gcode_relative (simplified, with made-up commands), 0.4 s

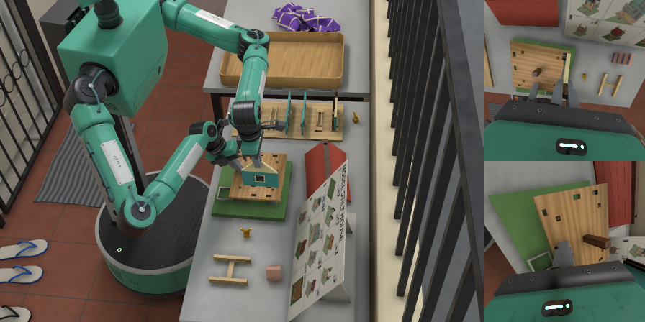R 485 -99 99, 47 15 -87, 86 10 49, 0. L 588 -180 247, 10 2 -99, 17 -99 -1, 7. Base. Camera 1069 -1310 1595, -29 61 -74, 94 34 -8

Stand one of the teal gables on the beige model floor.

T2 G91 G1 X-1.9 Y-1.6 Z-30.5 A0.1 B0.0 C0.6 S0.0
